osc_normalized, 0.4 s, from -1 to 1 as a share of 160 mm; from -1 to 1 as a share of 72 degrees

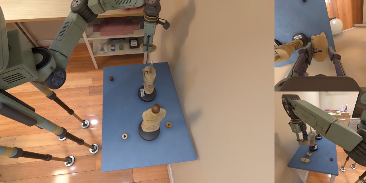R 732 -53 1026, 0 1 -100, 65 76 1, 46. Base. Camera 395 -524 1518, 25 44 -86, 87 -49 1

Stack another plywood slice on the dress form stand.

[-0.185, -0.167, 0.355, -0.006, 0.006, -0.461, 0.33, 0.000, 0.000, 0.000]
